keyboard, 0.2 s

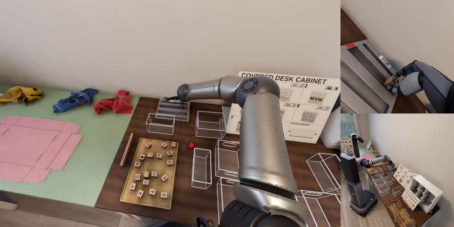R 65 564 559, 1 100 3, 14 -3 99, 9, tips 12 24 104, 13 54 105, 6 38 53, -9 35 47. Base. Head -20 49. Camera 612, 0 76 65, 100 0 0

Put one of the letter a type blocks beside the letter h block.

> f1 s1 x9
